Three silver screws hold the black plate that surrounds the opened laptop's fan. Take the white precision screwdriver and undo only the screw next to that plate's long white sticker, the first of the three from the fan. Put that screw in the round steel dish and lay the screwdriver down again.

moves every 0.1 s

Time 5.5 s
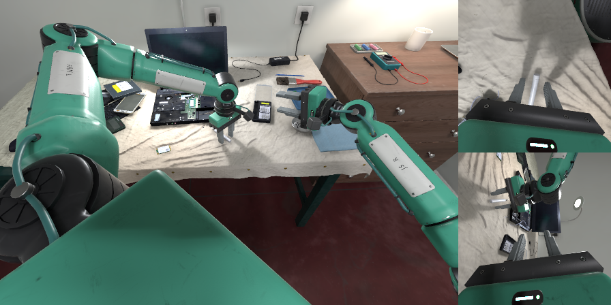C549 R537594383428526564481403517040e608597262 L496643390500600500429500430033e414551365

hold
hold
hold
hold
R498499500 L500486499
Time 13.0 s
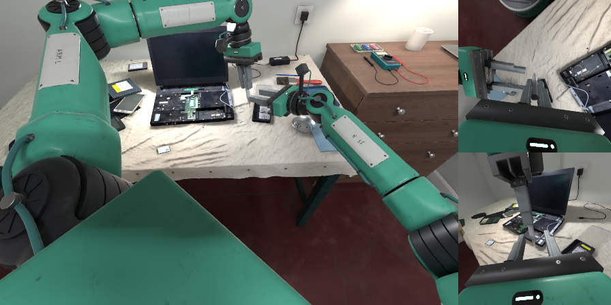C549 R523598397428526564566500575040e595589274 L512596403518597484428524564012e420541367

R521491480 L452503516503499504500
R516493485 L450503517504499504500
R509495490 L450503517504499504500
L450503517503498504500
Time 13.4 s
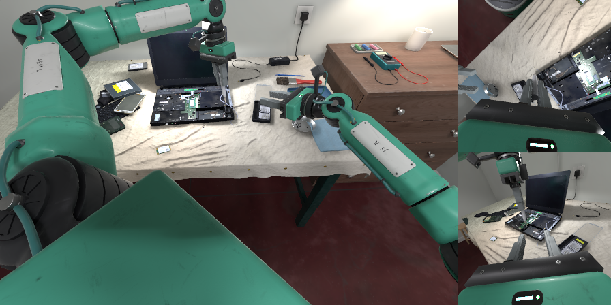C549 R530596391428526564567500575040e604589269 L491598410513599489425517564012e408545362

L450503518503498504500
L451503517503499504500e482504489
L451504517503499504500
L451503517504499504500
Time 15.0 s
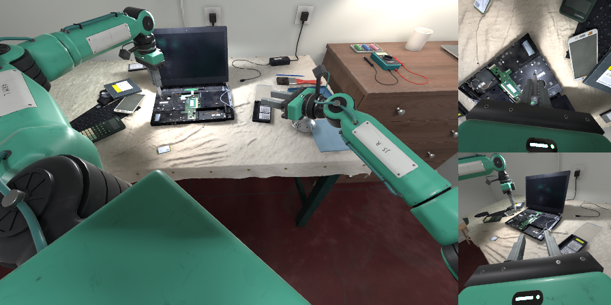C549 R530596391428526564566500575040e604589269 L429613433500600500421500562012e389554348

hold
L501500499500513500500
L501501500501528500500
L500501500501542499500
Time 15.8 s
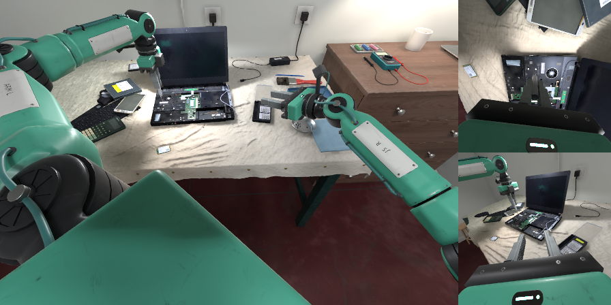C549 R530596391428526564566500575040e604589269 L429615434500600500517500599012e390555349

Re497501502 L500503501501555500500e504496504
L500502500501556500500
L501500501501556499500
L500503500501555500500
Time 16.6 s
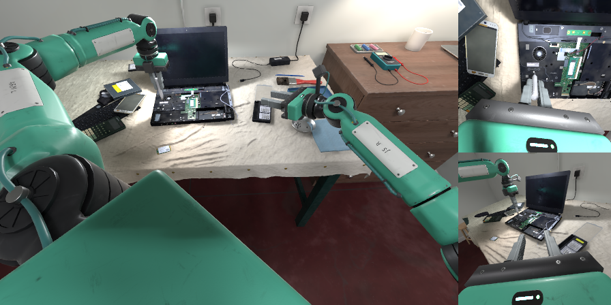C549 R530596391428526564566500575040e604589269 L429618435500600500599500488012e391554350

L500500499501526500500
L500500499500514500500
hold
hold
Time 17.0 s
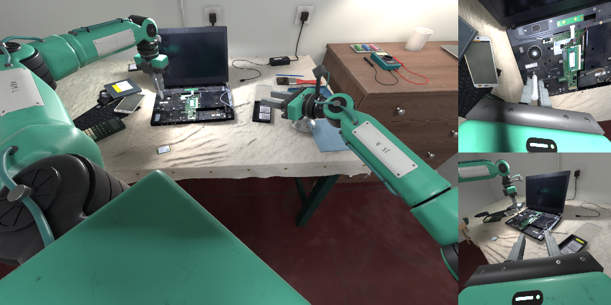C549 R530596391428526564566500575040e604589269 L429619435500600500596500470012e392554350

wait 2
L499499498
L498500498
hold
L500500498
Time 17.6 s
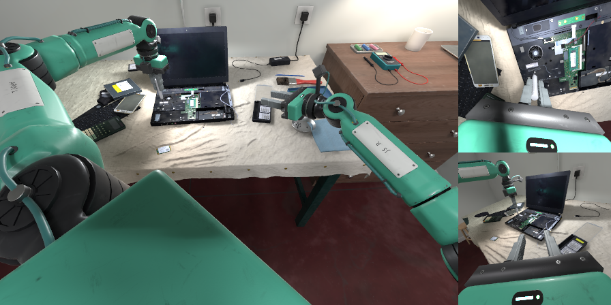C549 R530596391428526564566500575040e604589269 L429619435500600500596500471012e391555350

L500501498
L500501498
L500501498
L500500497
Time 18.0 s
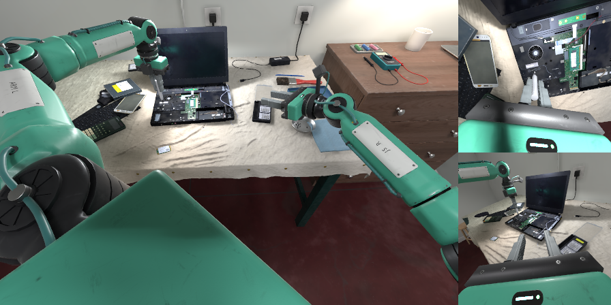C549 R530596391428526564566500575040e604589269 L429620435500600500596500471012e391555350

L500498499
L500498499
hold
hold
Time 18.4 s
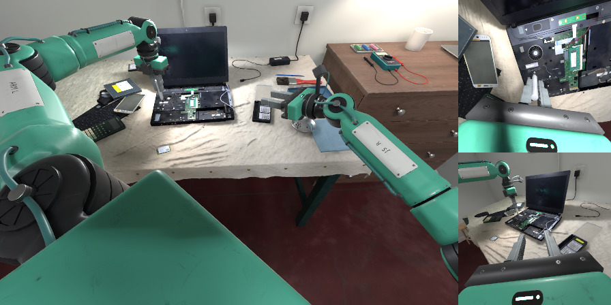C549 R530596391428526564566500575040e604589269 L429620435500600500596500471012e391555350

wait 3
L500499498
L500500498500497500500
L500500498500481500500
L500500498500463500500
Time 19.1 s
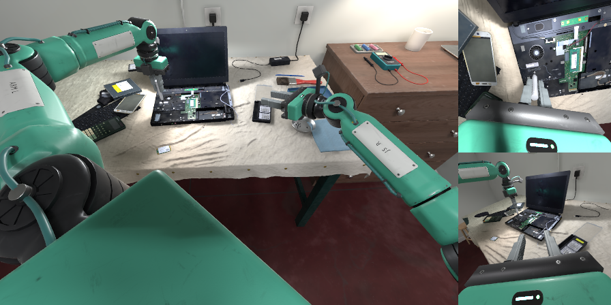C549 R530596391428526564566500575040e604589269 L429620435500600500598500481012e391555350

L499500497500454500500
L499500498499453500500
L499500498499453500500
L500500498499453501500
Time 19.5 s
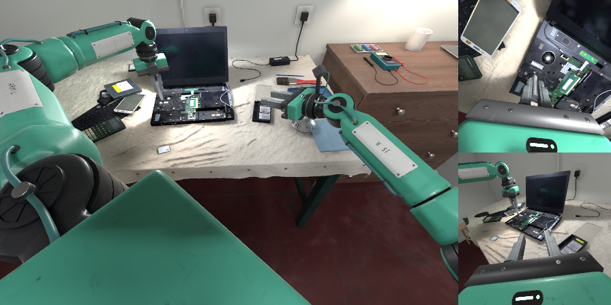C549 R530596391428526564566500575040e604589269 L428620435501600500588499547012e390555349

L500500498499453501500
L499500499498453500500
L500500498499452500500
L500500498499452501500
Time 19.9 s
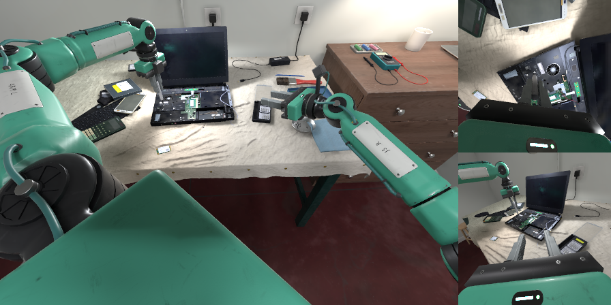C549 R530596391428526564566500575040e604589269 L428620435501600500537500593012e390555349

L500500498499453501500
L500501498499453500500
L500500498499453500500
L500500497499452500500
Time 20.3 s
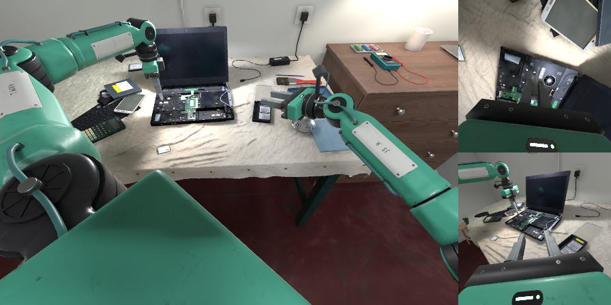C549 R530596391428526564566500575040e604589269 L428620434501600500470500595012e390556349

L500500497499452500500
L501501498499453501500
L500501498498453500500
L500500498498453500500
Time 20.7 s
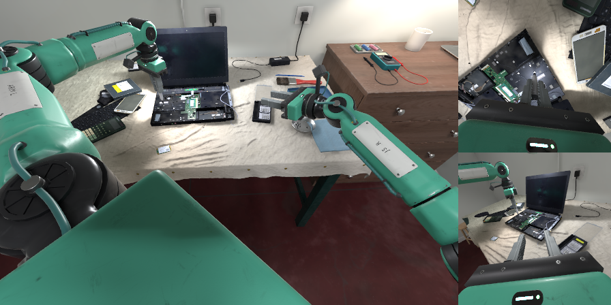C549 R530596391428526564566500575040e604589269 L428620434500600501416500554012e390556349

L500500497499452500500
L500500497499453500500
L500501498498453500500
L501500498498453500500
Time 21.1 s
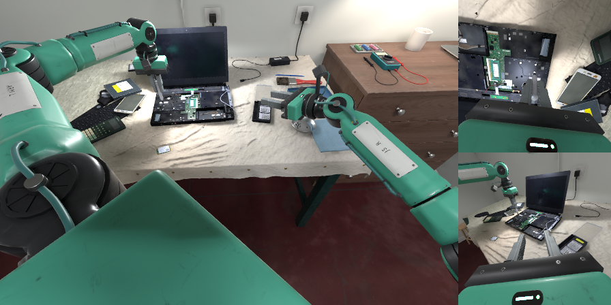C549 R530596391428526564566500575040e604589269 L428620434501600501401501487012e390556349

L501500498498452500500
L500501499498452500500
L500501499498452500500
L501500498499453500500
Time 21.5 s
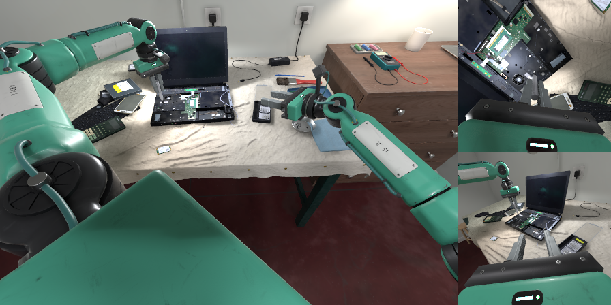C549 R530596391428526564566500575040e604589269 L429620434501600500433500426012e390556350

L501500498499453501500
L500501498499453500500
L501501498499453500500
L501500498499453500500
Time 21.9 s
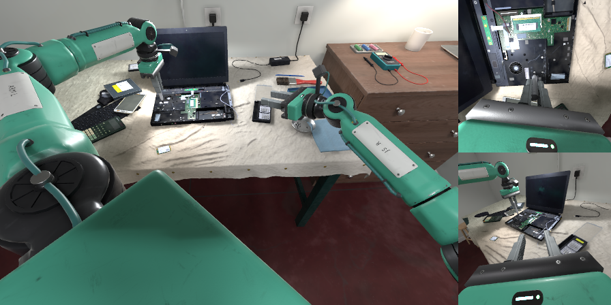C549 R530596391428526564566500575040e604589269 L429620434500600501495501400012e390557349

L500500499498453500500
L500500499498453500500
L500500498499452500500
L500500499499461500500
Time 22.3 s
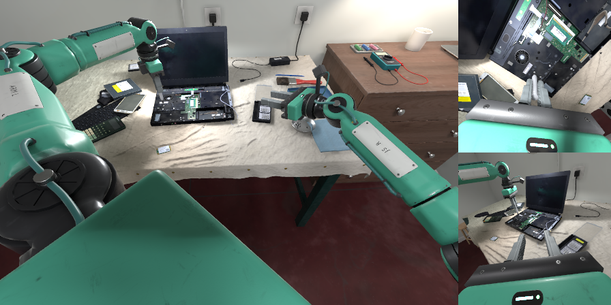C549 R530596391428526564566500575040e604589269 L429620435500600501560500420012e390557349

L500500499499480500500
hold
L500500498500500500500
L500500498500500500500
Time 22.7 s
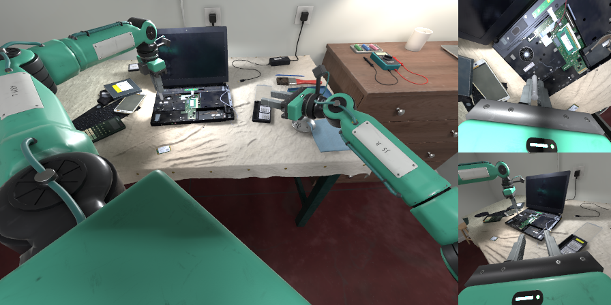C549 R530596391428526564566500575040e604589269 L429620435500600500574500432012e391557350

hold
hold
L501497498
L500494498500505500500
L501494498500526500500
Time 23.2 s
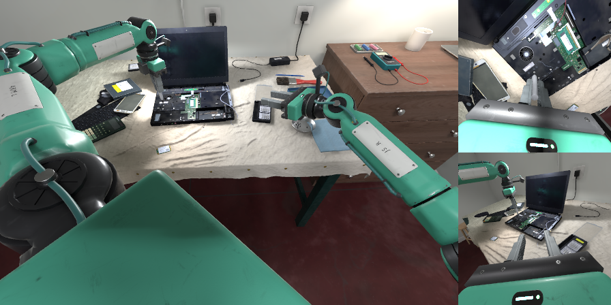C549 R530596391428526564566500575040e604589269 L429619434500600500572500431012e390557349

L501496498501548500500
L502498498501559500500
L500498498501560499500
L499499498501562499500
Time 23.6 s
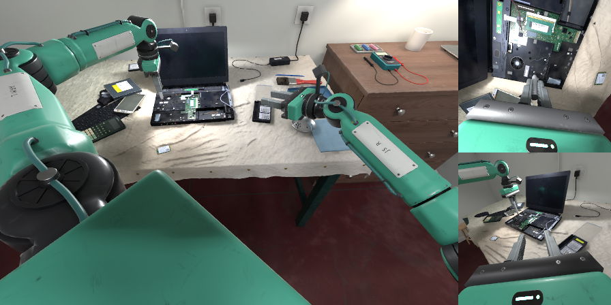C549 R530596391428526564566500575040e604589269 L429619434500600500503500400012e390557349

L499498499501561499500
L500498498501562500500
L500499498501561500500
L500498498501561500500
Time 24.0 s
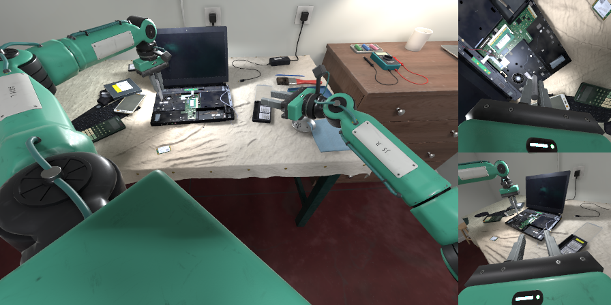C549 R530596391428526564566500575040e604589269 L429619434500600500423500436012e390557349

L500498499501560500500
L499499499501562499500
L499499499501561499500
L499498499501562500500e501498502
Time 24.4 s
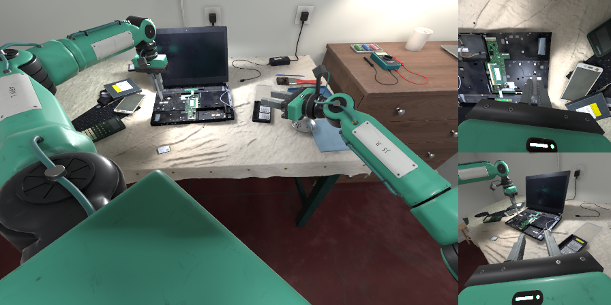C549 R530596391428526564566500575040e604589269 L428619434501600500402501519012e390557349

L500498498502562500500
L500498499501561500500
L500499499501561500500
L499499500501562499500
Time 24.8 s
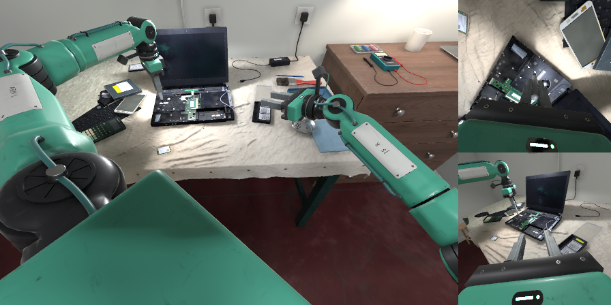C549 R530596391428526564566500575040e604590269 L428620434500600500454500589012e390557349

L500498500501561499500
L500498500501560500500
L501498499502561500500
L500498499502561499500
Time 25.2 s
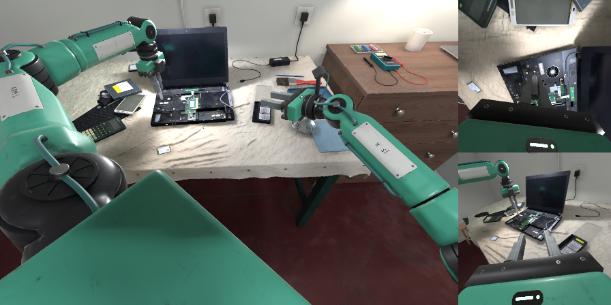C549 R530596391428526564566500575040e604590269 L428619435500600500541500591012e391558349

L500498499501561499500
L501499499501561500500
Re498501502 L502499500501562500500e503498503
L501499499501562500500
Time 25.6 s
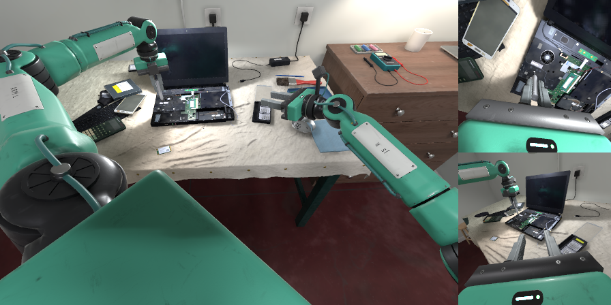C549 R530596391428526564566500575040e604589269 L429620435500600499596500528012e391558350

L501497500501561499500
L500498498501539499500
hold
hold
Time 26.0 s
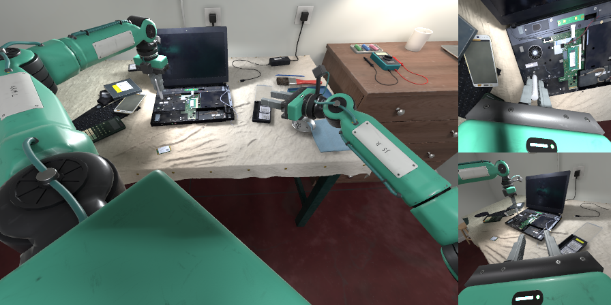C549 R530596391428526564566500575040e604589269 L429619435500600500596500470012e391557350

hold
L500499499
L499499500
hold
hold
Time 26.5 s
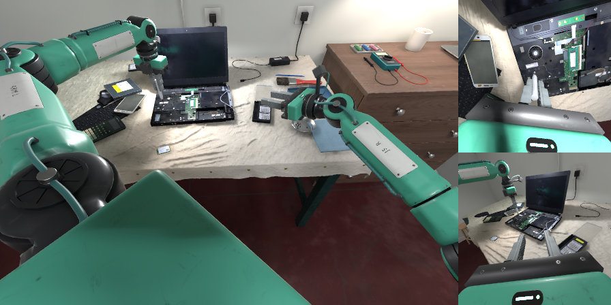C549 R530596391428526564566500575040e604589269 L428619435500600500596500471012e391557350

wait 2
L500499498
L500500498500490500500
L500500498500472500500
L500500499499458501500
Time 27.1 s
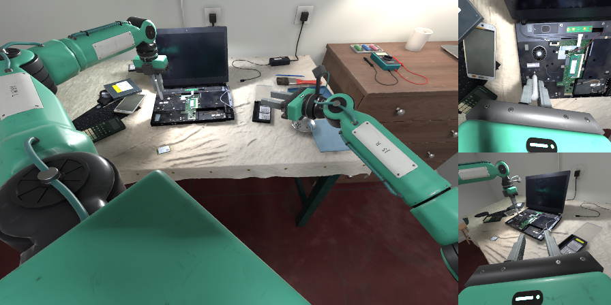C549 R530596391428526564566500575040e604589269 L428620435500600500600500497012e391557350

L500500498499453501500
L500500498499453500500
L500500497500453500500
L500500498499452500500
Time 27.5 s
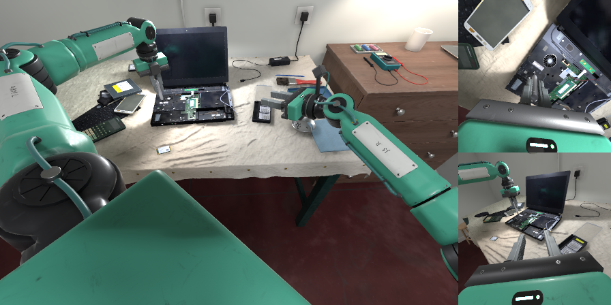C549 R530596391428526564566500575040e604589269 L428620435500600501579500562012e391557350

L500500498499453500500
L500500498499453500500
L501500498499452501500
L500500498499453500500
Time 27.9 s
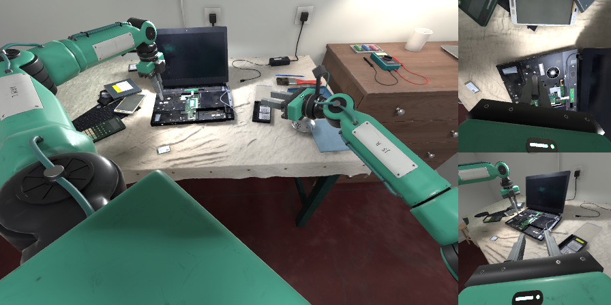C549 R530596391428526564566500575040e604589269 L428620435500600500520500598012e391557350

L500500498499453500500
L500500498499453500500
L501500498499453501500
L500500498499453500500
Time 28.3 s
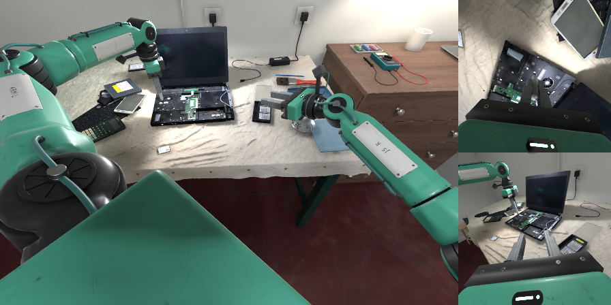C549 R530596391428526564566500575040e604589269 L428620434500600500453500588012e390558349

L500500498499453500500
L501500498499453500500
L502501498499453501500
L501501498499453500500
